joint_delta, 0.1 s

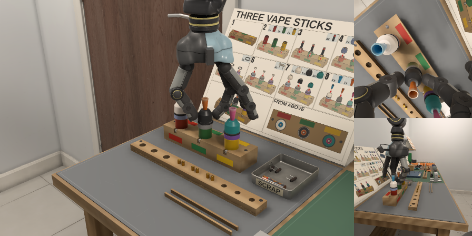R joints -22 36 -5 106 4 38 46, 670 207 101, 1 0 -100, 86 -51 1, 30, tips 0 -28 176, 30 98 175, 0 26 178, -30 98 175. Torso joints 498. Camera 145 -393 448, 54 73 -42, 79 -61 -3

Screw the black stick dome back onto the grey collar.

R548498562502442498311504t500496500i500502499m500503500r500502499
